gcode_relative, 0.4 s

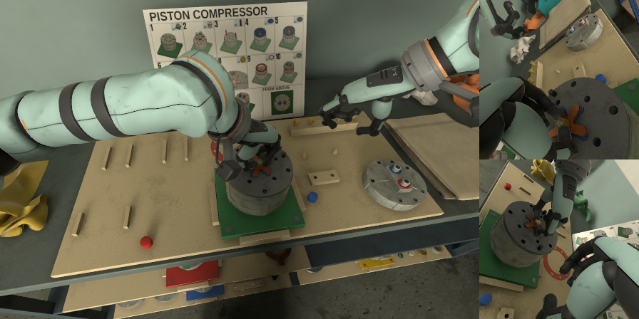R 473 -184 199, 0 0 -100, 34 94 1, 18, tips 14 18 90, 14 61 91, 5 37 63. L 454 -42 136, 0 1 -100, -52 85 1, 3, tips 15 -28 90, 15 -49 92, 5 -37 58. Base. Head -1 37. Camera 207 -3 459, 63 -1 -78, -2 -100 0

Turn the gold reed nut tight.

T1 G91 G1 X-0.4 Y-0.2 Z0.2 A0.0 B0.0 C0.0 S18.4
T2 G91 G1 X-0.5 Y-3.1 Z0.3 A0.1 B0.1 C-48.0 S0.0
T2 M100 (middle) 0.0 -0.1 -3.2
